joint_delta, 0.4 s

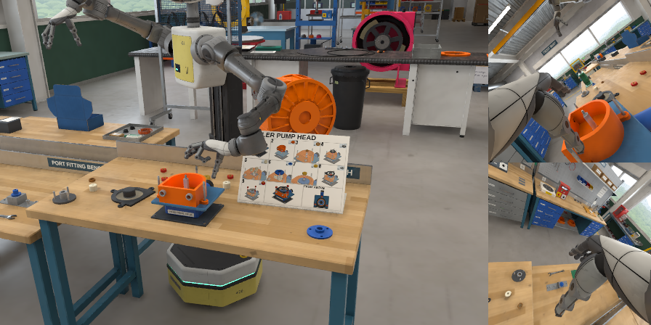R joints 111 33 -69 69 -102 88 -121, 672 58 1465, 0 0 -100, 100 0 0, 104, tips 9 -10 133, 25 112 135, 7 113 135, -11 113 131. L joints -19 66 22 68 142 -82 -94, 377 653 1056, 38 -43 -82, -54 62 -57, 104, tips 9 10 133, 26 -112 135, 7 -112 136, -10 -42 74. Torso joints 920. Base. Camera 1055 2022 1638, -50 -79 -35, -84 54 -2

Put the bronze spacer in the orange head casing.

R500501500501500500500500 L472519512574501537535481t502489501i500512501m500511500r500499497 B500500500
